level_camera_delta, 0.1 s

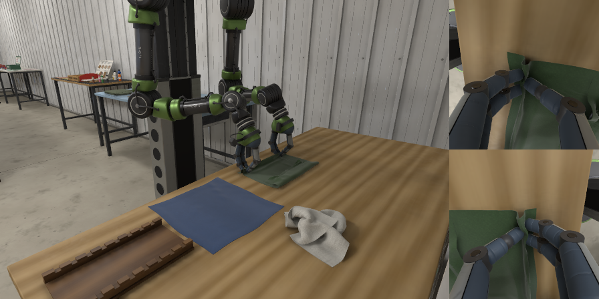R 75 402 924, -4 100 3, -73 -5 69, 0, tips 0 -9 145, 12 9 146, -12 6 147. L 220 403 1076, -4 100 3, 78 5 -62, 0, tips 0 8 145, 12 -10 147, -12 -7 146. Base. Camera 1279, 0 34 94, 100 1 0

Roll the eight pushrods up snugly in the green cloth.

R499504501501500501501t500504500i500495500m500495500 L499503501501500501500t500497501i500504500m500505500 B500500500
